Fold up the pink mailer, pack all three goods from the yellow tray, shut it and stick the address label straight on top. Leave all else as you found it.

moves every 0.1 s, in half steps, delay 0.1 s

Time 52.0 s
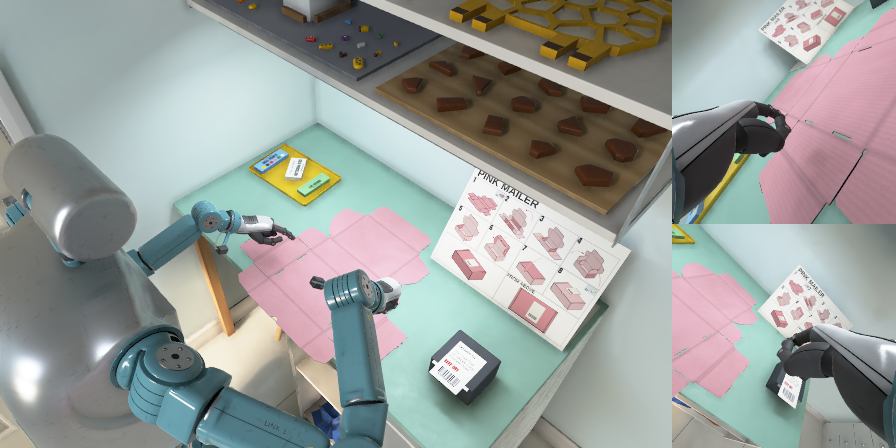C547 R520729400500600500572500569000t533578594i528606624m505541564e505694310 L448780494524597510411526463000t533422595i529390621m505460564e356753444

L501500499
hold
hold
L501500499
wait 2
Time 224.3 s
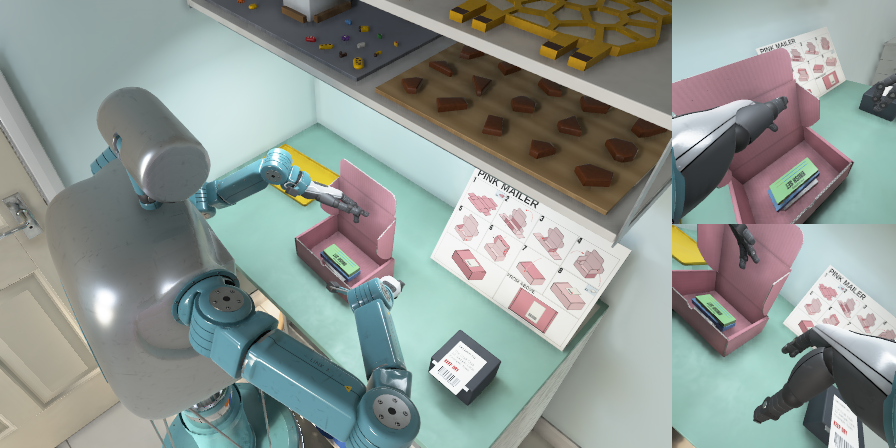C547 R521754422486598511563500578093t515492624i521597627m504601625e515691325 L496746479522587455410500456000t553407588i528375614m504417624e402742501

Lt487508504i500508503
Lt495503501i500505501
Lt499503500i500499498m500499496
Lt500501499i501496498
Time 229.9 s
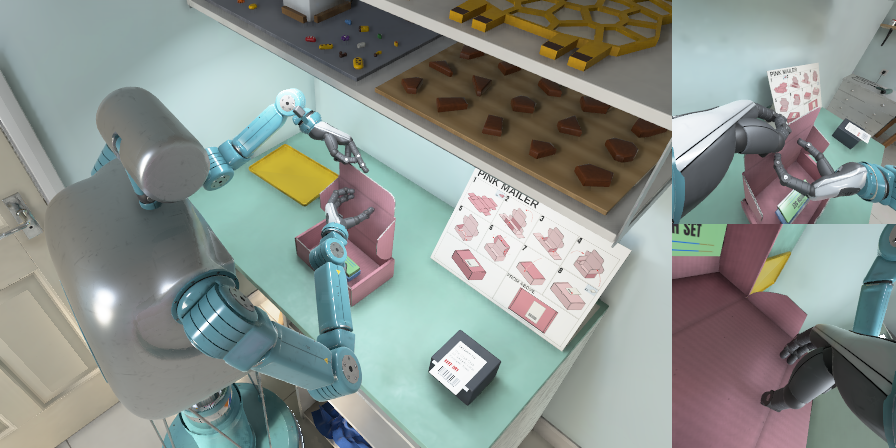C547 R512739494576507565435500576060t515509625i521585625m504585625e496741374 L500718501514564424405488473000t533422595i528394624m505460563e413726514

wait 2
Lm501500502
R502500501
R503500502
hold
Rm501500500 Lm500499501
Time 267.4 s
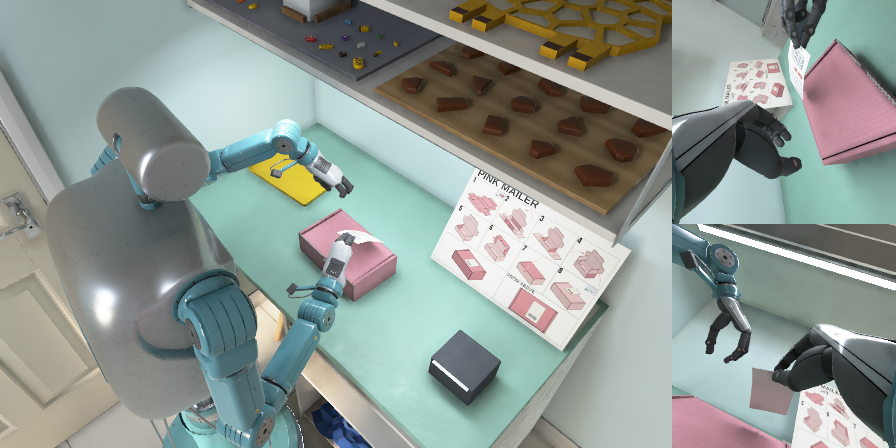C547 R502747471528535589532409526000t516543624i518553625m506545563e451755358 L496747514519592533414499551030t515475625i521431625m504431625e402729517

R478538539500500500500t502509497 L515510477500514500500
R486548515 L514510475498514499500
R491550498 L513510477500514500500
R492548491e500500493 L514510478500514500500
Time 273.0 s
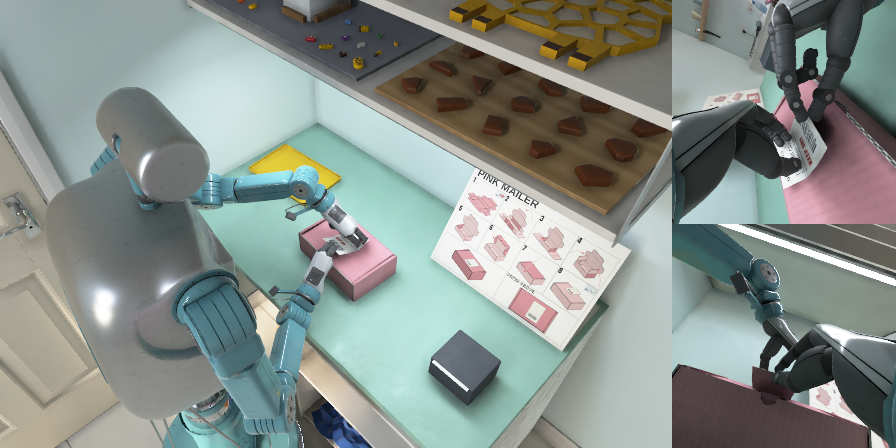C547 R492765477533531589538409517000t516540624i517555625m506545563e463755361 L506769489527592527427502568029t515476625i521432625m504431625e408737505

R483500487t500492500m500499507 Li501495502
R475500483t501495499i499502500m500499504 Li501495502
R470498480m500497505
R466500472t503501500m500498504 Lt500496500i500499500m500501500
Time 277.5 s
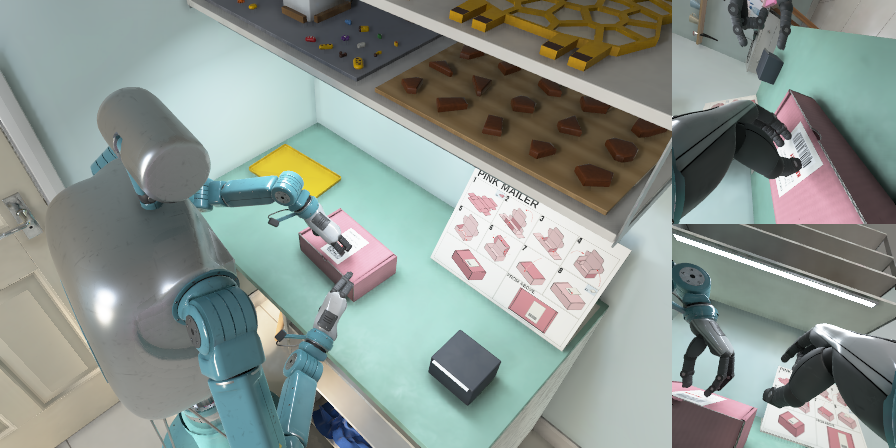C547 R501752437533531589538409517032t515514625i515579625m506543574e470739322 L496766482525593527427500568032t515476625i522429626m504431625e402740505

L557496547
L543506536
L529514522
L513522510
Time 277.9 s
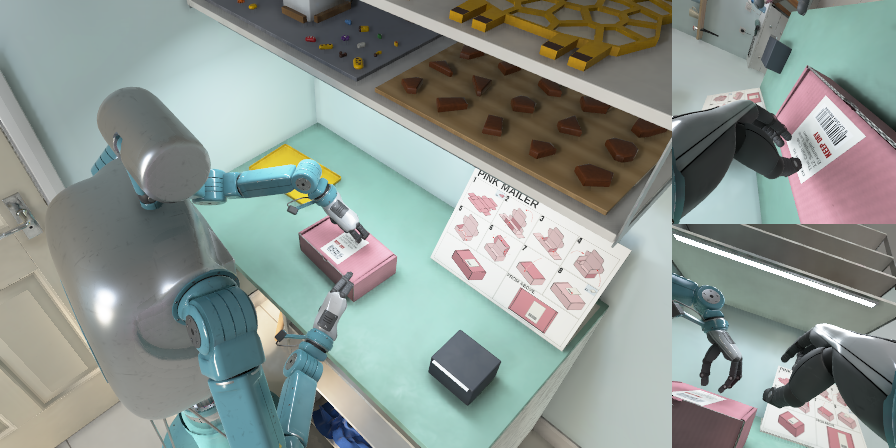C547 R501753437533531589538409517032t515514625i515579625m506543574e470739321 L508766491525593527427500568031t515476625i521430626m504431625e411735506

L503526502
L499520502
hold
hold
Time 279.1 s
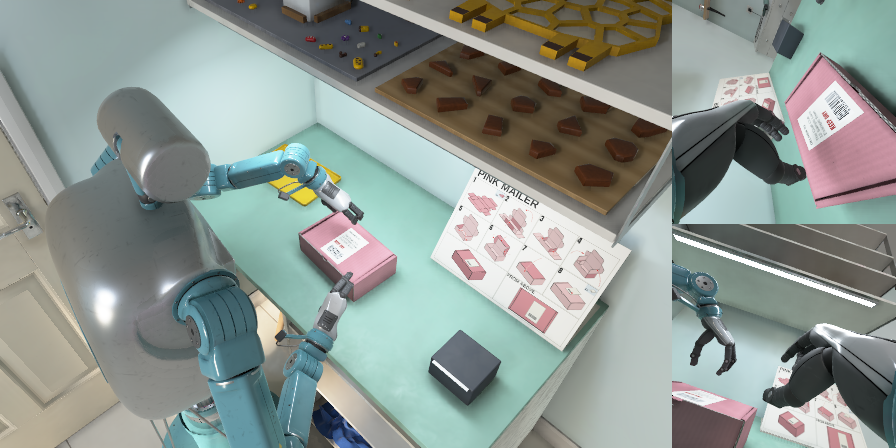C547 R501753437533531589538409517032t515514625i515579625m506543574e470739321 L499755503522592533417500556058t515489625i521416626m504417625e404734511

L437460565503470500500
L438462564503470500500
L447466555504476498500
L460474542503482500500
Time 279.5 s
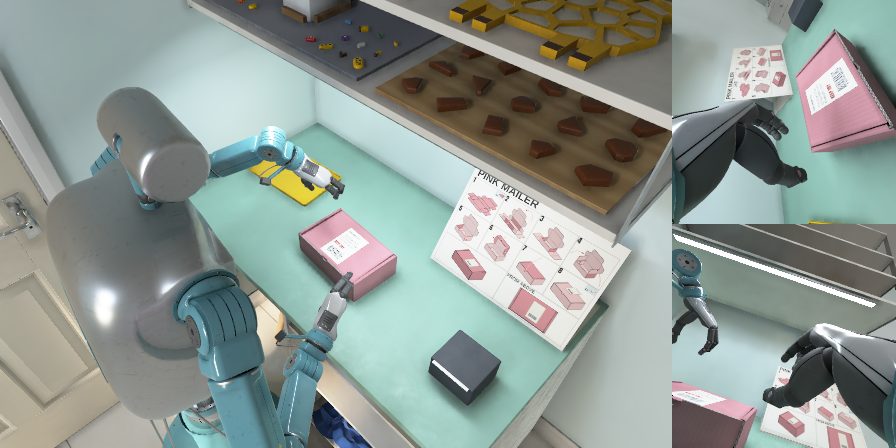C547 R501753437533531589538409517032t515514625i515579625m506543574e470739321 L485747517515591539407500536060t515491625i521416626m504416625e392732517

L477486523502488501500
hold
hold
hold
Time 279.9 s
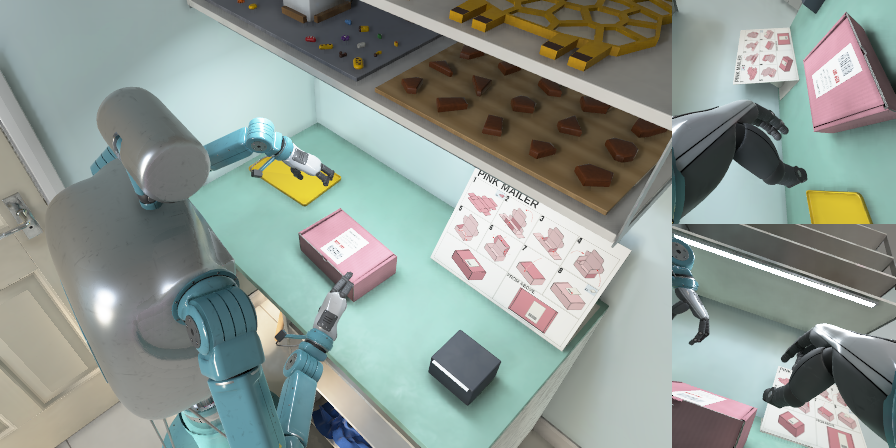C547 R501753437533531589538409517032t515514625i515579625m506543574e470739322 L479743523512590542404500527060t515491625i521416626m504416625e388730519

hold
hold
hold
hold
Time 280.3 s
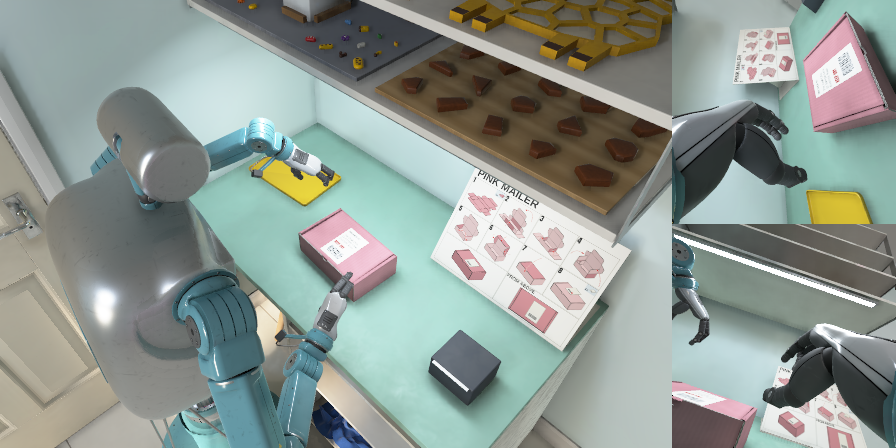C547 R501753437533531589538409517032t515514625i515579625m506543574e470739322 L480743523512590542404500527060t515491625i521416626m504416625e388730519

hold
hold
hold
hold
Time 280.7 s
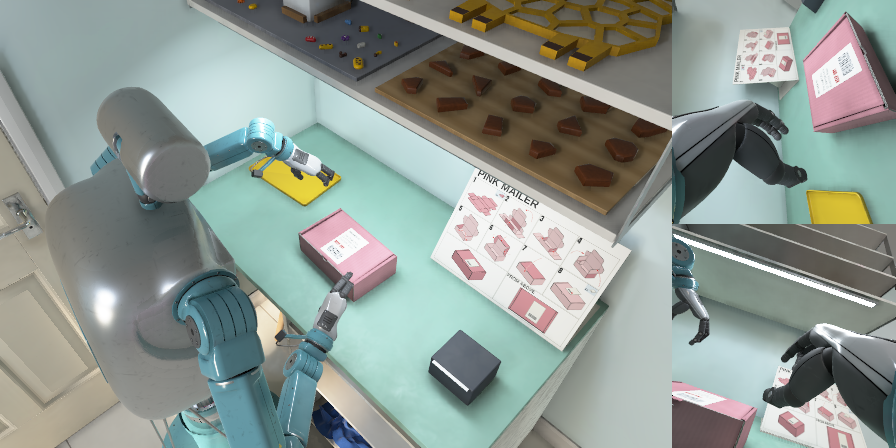C547 R501753437533531589538409517032t515514625i515579625m506543574e470739321 L480743523512590542404500527060t515491625i521416626m504416625e388730519

done
